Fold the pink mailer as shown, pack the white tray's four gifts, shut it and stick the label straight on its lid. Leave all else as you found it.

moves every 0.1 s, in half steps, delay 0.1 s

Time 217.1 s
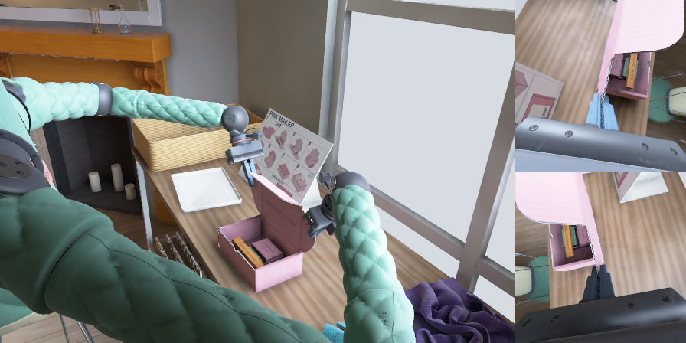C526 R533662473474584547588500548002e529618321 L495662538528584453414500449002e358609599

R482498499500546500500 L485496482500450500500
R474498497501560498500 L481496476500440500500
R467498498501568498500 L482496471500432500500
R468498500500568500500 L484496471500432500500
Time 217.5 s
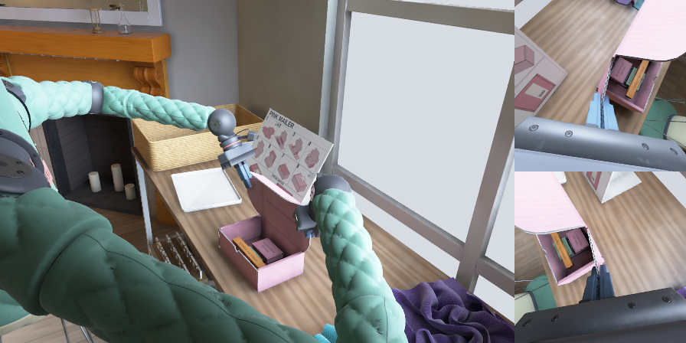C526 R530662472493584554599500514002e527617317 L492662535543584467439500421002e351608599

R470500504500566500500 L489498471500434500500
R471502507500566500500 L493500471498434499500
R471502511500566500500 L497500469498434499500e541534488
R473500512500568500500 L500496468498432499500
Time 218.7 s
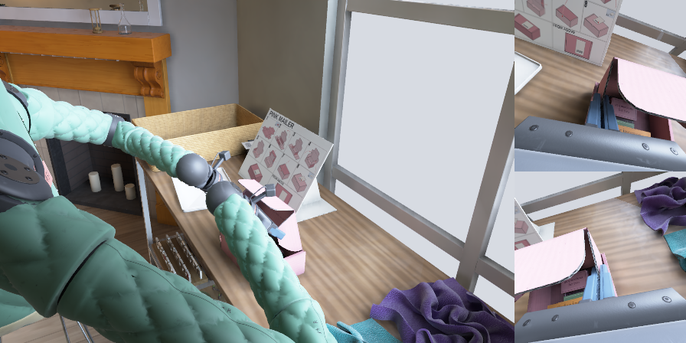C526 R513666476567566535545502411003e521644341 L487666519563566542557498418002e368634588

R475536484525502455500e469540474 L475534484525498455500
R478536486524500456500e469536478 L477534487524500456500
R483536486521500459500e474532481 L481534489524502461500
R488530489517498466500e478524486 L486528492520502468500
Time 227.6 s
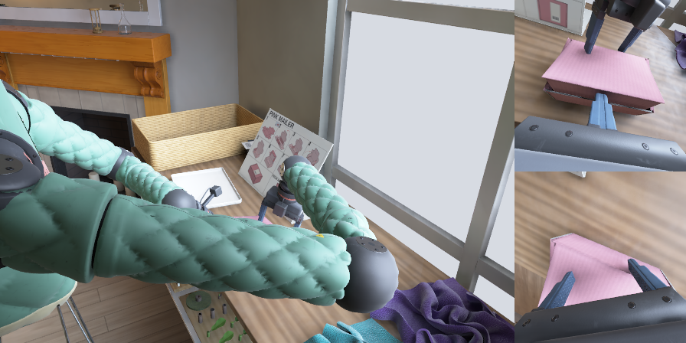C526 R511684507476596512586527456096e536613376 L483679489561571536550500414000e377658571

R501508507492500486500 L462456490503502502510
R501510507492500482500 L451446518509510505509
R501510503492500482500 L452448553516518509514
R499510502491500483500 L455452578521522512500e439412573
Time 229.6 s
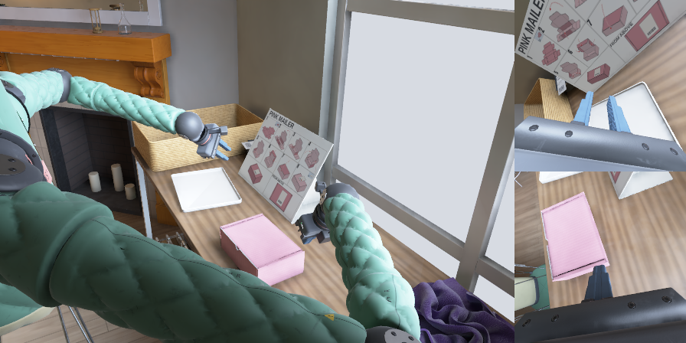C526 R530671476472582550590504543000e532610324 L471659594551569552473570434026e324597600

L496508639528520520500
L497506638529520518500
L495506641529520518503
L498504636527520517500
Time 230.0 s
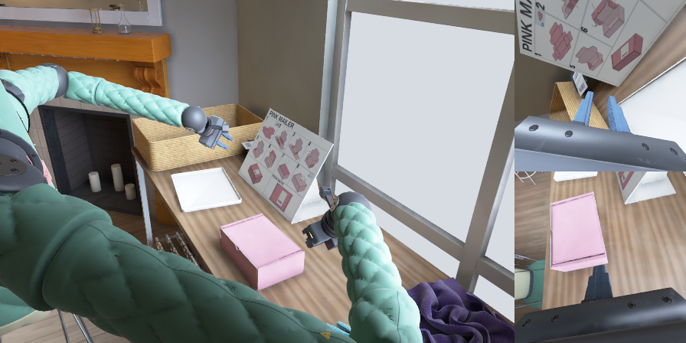C526 R532671473469579553586500551000e530611320 L470661624549565558454576453026e320594600

L499502634526520519500
L499502609524516515500e529502505
L498502581518512512500e529502505
L499500543
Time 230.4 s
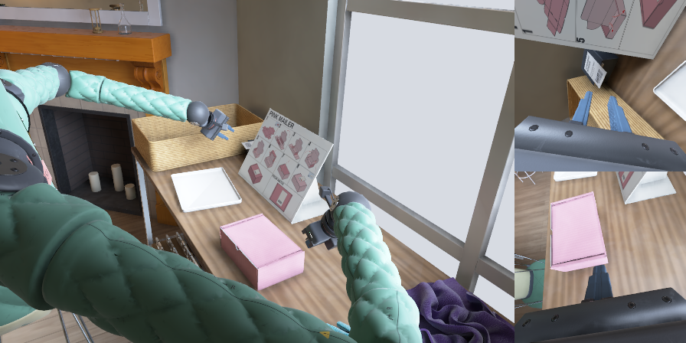C526 R532671473469579553586500551000e530611319 L470663651549561562439575474029e322593600

L500496512503502502500
hold
L498496495
R499496497
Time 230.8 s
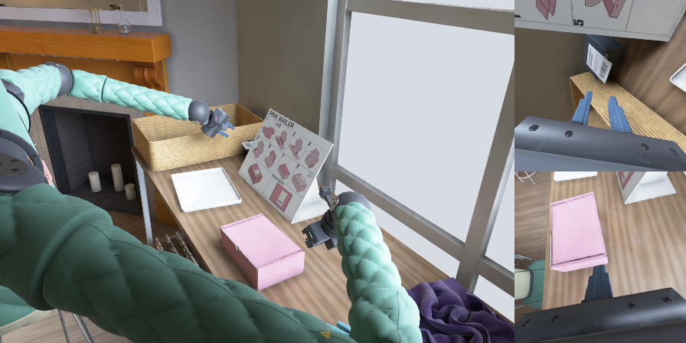C526 R532671473469579553586500551000e530611319 L469663658549560563436574479029e323593600

hold
hold
L500496496
hold
hold
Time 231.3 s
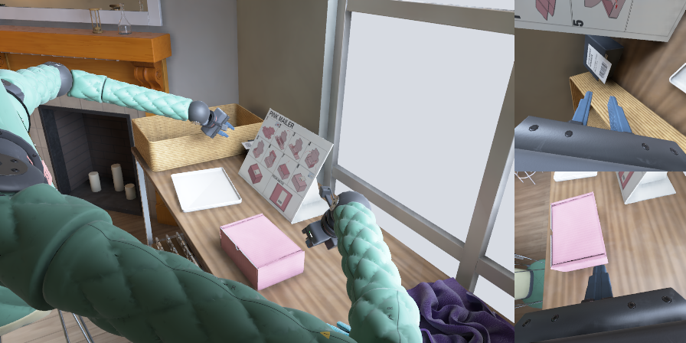C526 R532670473469579553586500551000e530611319 L469663657549560563436574479029e323593600

hold
L510530508504500484500
L522566519511502467500
L529586523512502461500
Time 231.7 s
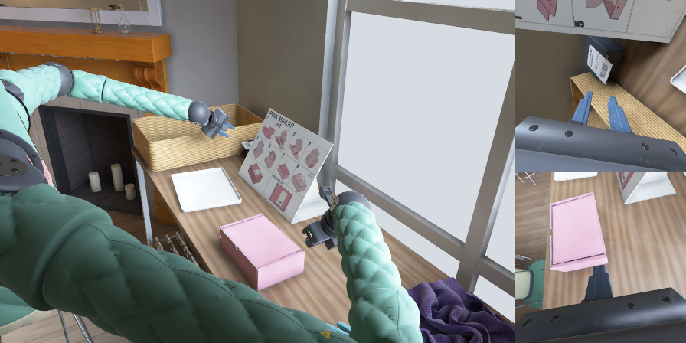C526 R532670473469579553586500551000e530611319 L470665658551557564439577480029e323594600

L533578523512502461500
L544560531510502465500
L555540537508502473500
L551514533504502484500
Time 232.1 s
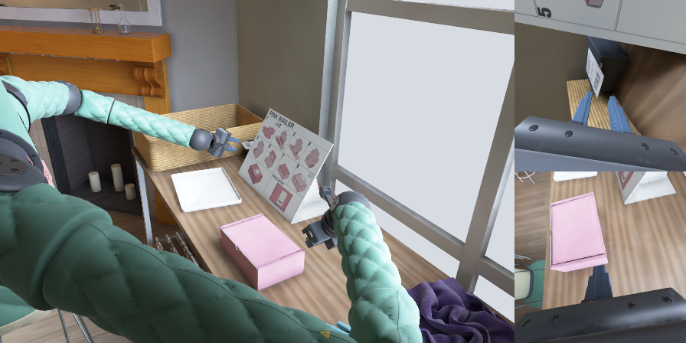C526 R532670473469579553586500551000e530611319 L478682664564536567461591488029e329610598

L538504523503500495471e560532495
L518494512e544512499
L508492502
hold
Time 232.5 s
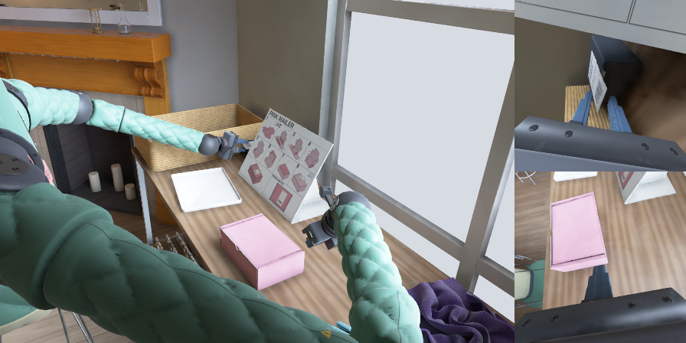C526 R532670473469579553586500551000e530611319 L485684670567531568467594490026e337616597

L499496497
hold
L499508497499502502500
hold
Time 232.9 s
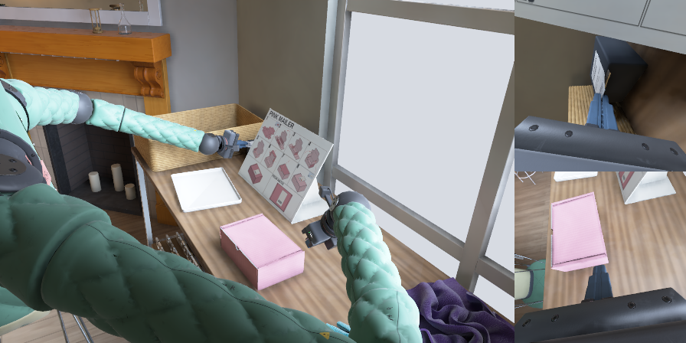C526 R532670473469579553586500551000e530611319 L486683670567529568469594490001e338616597

L499506497
L497496496
L496484495
L490474492
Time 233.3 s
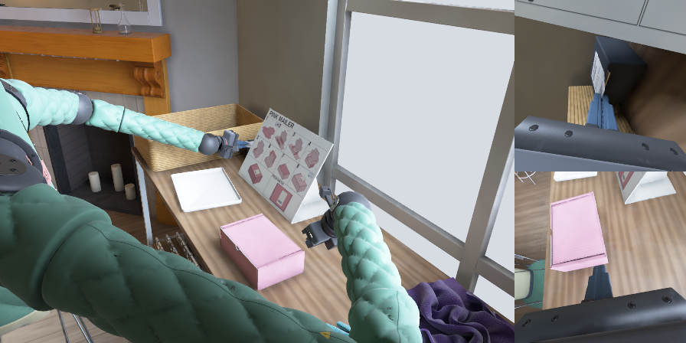C526 R532670473469579553586500551000e530611320 L486683670567529568469595490001e337616597

R497494496500500500500 L481464489
L468456487
L461450488
L450440483
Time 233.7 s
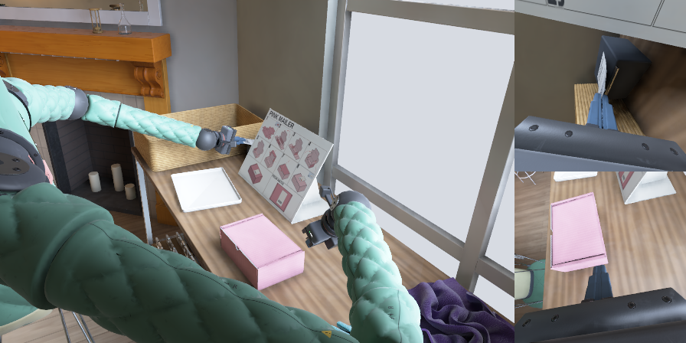C526 R532670473469579552586500551000e530611319 L482677669567530568468594490000e332612598

R501500498 L441432474
L430432452500498500500
L427438425500496500500
L429450401500496500500
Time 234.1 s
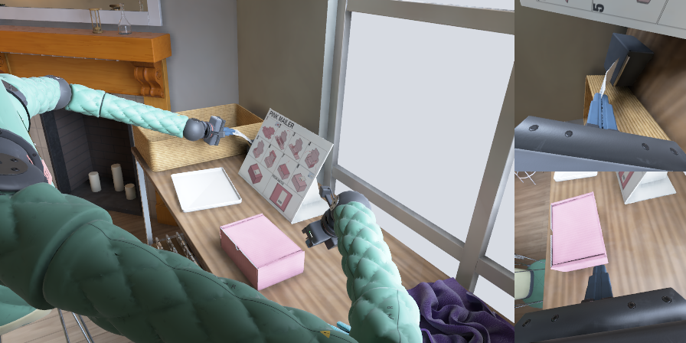C526 R532670473469579552586500551000e530611319 L471665664567531568468594490000e318602598

L438460385500496500500e449464492
L460472375500496500500
L482480364500494500500
L506492361500494500500
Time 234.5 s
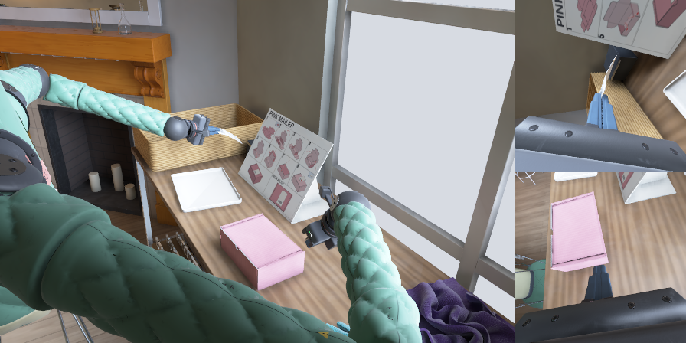C526 R532670473469579552586500551000e530611319 L458656641565531570468594489000e305593596

L518496364
L529500365500496500500
L534502364500494500500e577550510
L536504365501494498500
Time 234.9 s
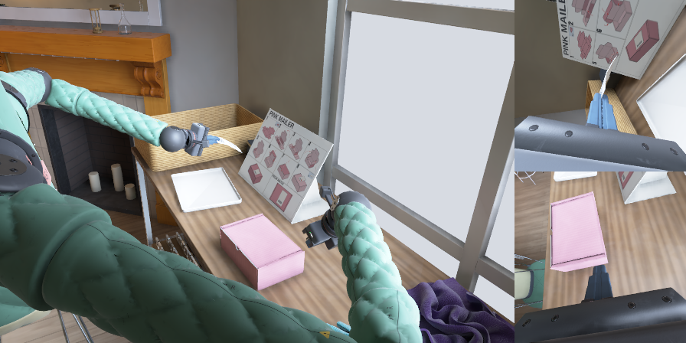C526 R532670473469579552586500551000e530611320 L461656613562531572468594487000e309598596

L538502366501496498500
L537504363500496500500
L539502364500494500500
L538504366500494500500e617576487
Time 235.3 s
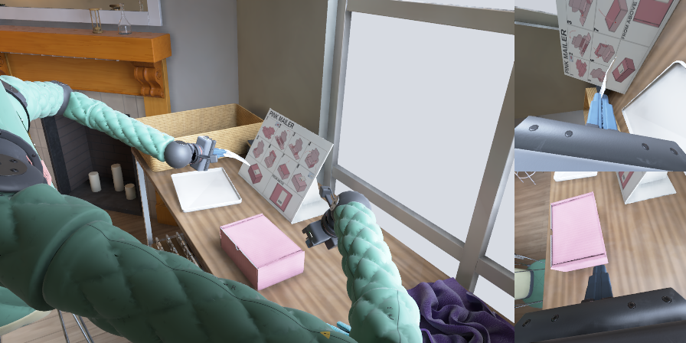C526 R532670473469579552586500551000e530611320 L469657586559531574469594486000e325610597

L538504366500494500500e623576481
L536504369e624574470
L537504363500496500500e629580462
L536504365502494501500e632580452
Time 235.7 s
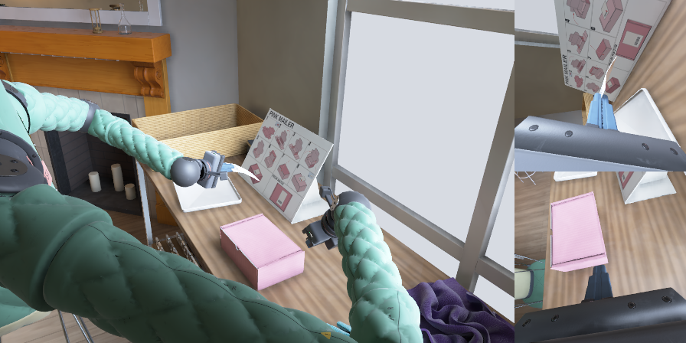C526 R532670473469579552586500551000e530611320 L477658559556531577469594485000e348625594

L538504366502494501500e632578443
L537504367501494498500e630572435
L535504371e624564429
L528504396500496500500e595554436
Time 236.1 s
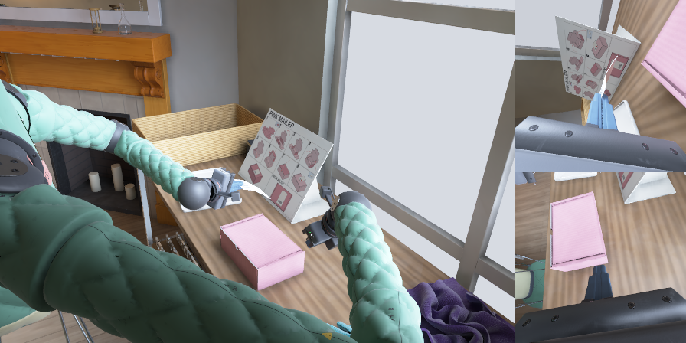C526 R532670473469579552586500551000e530611320 L486659531553530579470594484000e375641583

L521502420e556570433
L514500437500498500500e516602417
L514502434500498500500e502622398
L521504418501496498500e508632367
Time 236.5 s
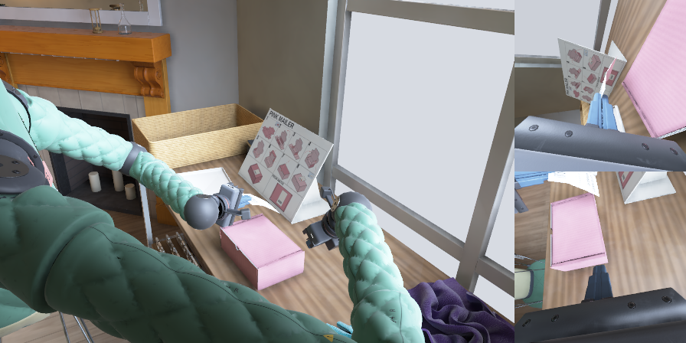C526 R532671473468579553586500551000e530611320 L492661512552531580470594483000e388657568

L526508395501496498500e516632340
L517524404e500614351
L500536434501498498500e473588384
L491532470e467554431
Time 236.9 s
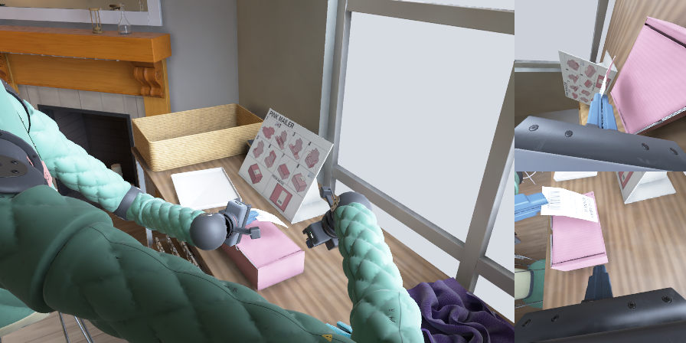C526 R532670472468579553586500551000e530611320 L497663493549531581470594482000e390682539

hold
hold
hold
hold
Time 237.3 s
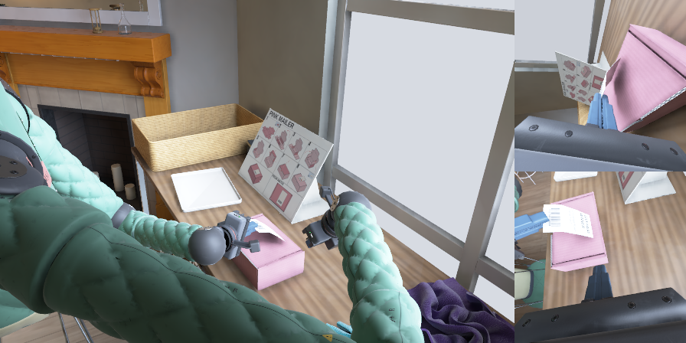C526 R532670473469579552586500551000e530611320 L496667489549530582471594483000e386689531

hold
hold
L495496504
hold
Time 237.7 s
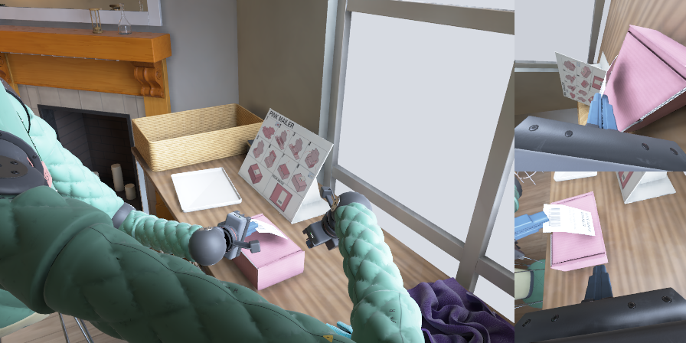C526 R532670472468579553586500551000e530611320 L496667489549530582471594483000e386689531

hold
hold
L498510499e487516479
R493498505 L500524500e469532460
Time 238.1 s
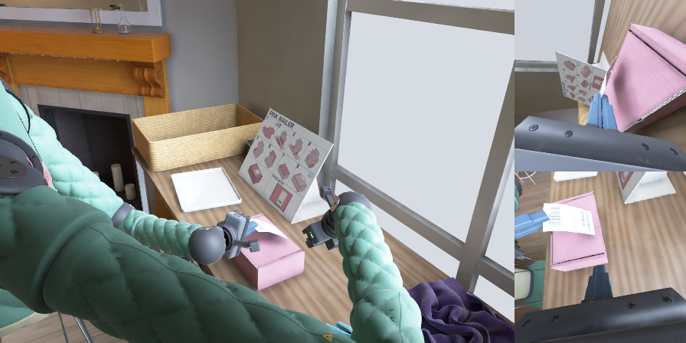C526 R532670473468579553586500551000e530611320 L496667490549530582471594483000e385689531

R475502529e509506533 L497532498e458538447
R453506556e515512556 L492528498500500500500e458536447
R441510573e516518571 L487530495e456534448
R440516574 L485534494e454534447
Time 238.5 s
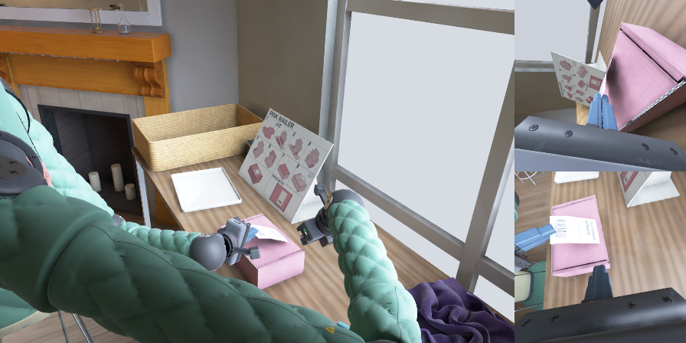C526 R527671478468579553586500551000e532612325 L496673489549530582471594483000e377696522

R440530579 L486532492e454532443
R445546575500502500500 L488530493e458528447
R463544550 L491518495e475516466
R485530519 Le492506486
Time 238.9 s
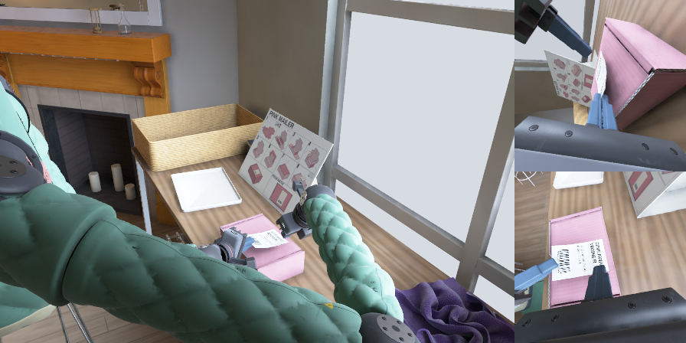C526 R516678494469579552586500551000e534617340 L493680488549531582471594483000e367703511

R500518500
R498516499 L498498499500500500512
R497512501
hold
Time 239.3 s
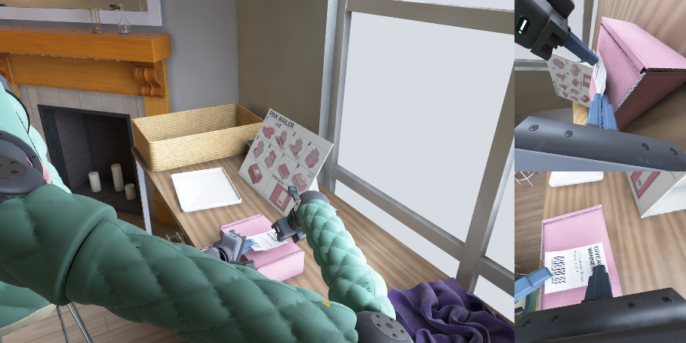C526 R514683496469579553586500551000e533620343 L493681488549530582471594483000e366703509

hold
L492496498498504499500
L468488484493522496500
L446478474485542494496
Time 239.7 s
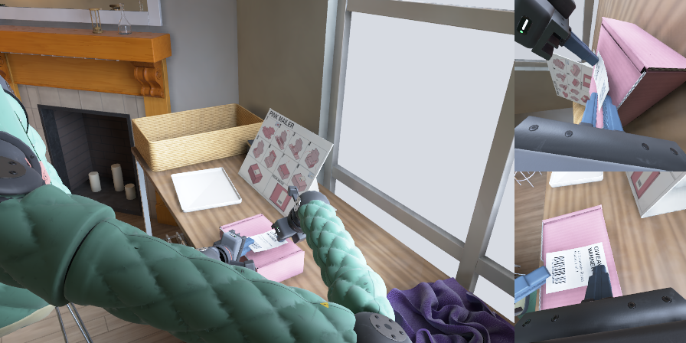C526 R514683496469579553586500551000e533620343 L493681488550530581471594483012e365703509

L463474496478550499500
L504478525471548507494e466462598
L545486550470536517500e515458588
L570496564472524526500
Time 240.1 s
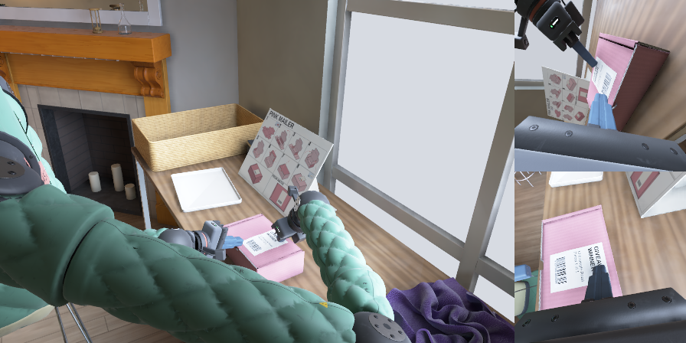C526 R514683496469579553586500550000e533620343 L487677486572540557465591479000e352699524

L584512567477512529500
L583526564481506526500
L550530537489502517500
L512524511
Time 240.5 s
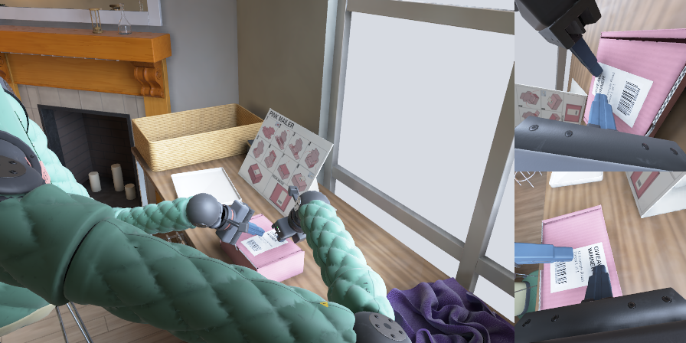C526 R514683496468579553586500551000e533620343 L503680500568562540447579469000e363693534

L475514488
L452506476
L441508467
L439508466
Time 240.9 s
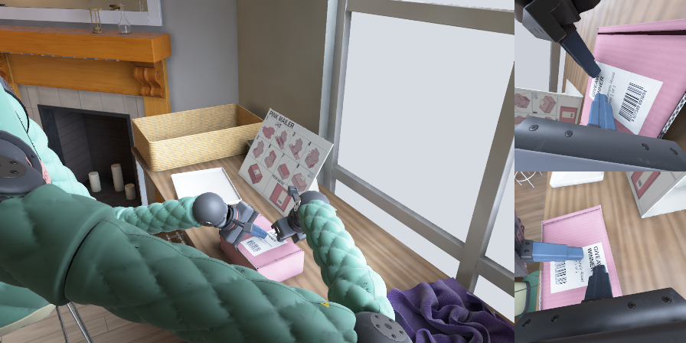C526 R514682496468579553586500551000e533620343 L502683500567564539445577468000e361693533

L439508466
L444508469
L460506478
hold
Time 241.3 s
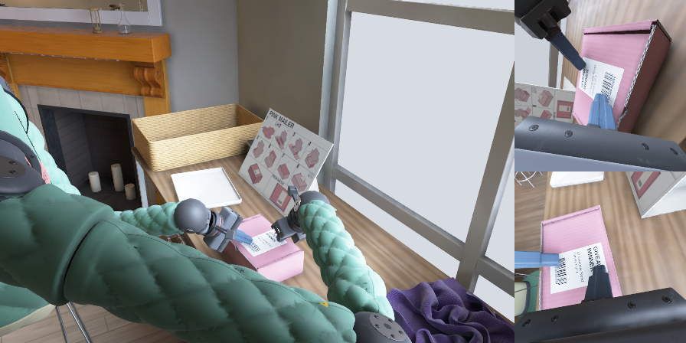C526 R514683496468579553586501551000e533620343 L491683493567563539446578468000e354695532

hold
hold
L481466510497500505510
R499504497499500497510 L468430528495500509525
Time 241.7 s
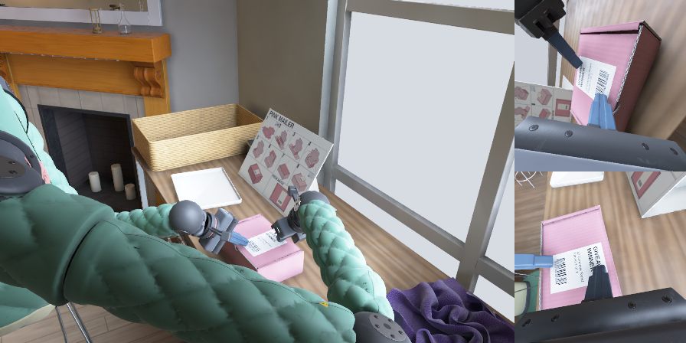C526 R514683496468579553586501551000e533620343 L490683492567563539445577468000e353695531

R508468482497500496508 L459424562494498510500
R519428458495500497526 L454448587492498514520
R532410431493500496500 L448456602491500516500
R535424408490500494540e500442429 L446460601491500516518
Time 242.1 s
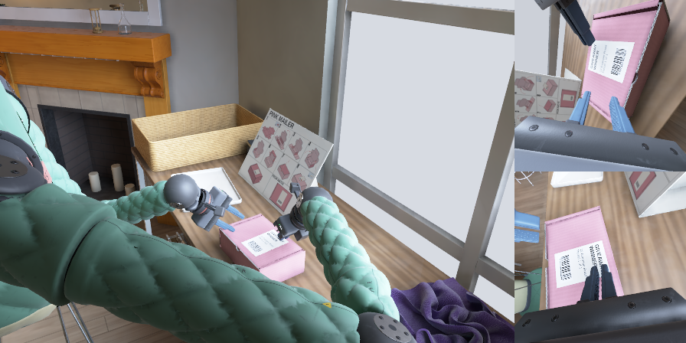C526 R516676492469580552586500551006e533617339 L482672504562570536440572465042e352691539

R539438396488500493540e496440425 L449462600491500516500
R540442399488500493539 L453462597491500516510
R533454415490498494500 L462470582492498514500
R526466437491498495500 L471478561494498510500
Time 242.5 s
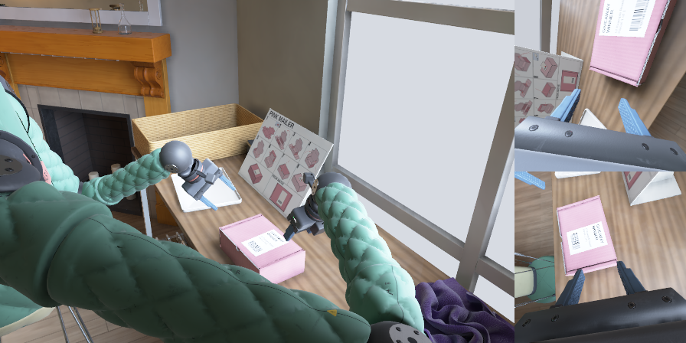C526 R525662472473585546586500550069e533604322 L472663524554579531432562460070e342681554

R515482465 L482486536
R504490489
R498496499
hold
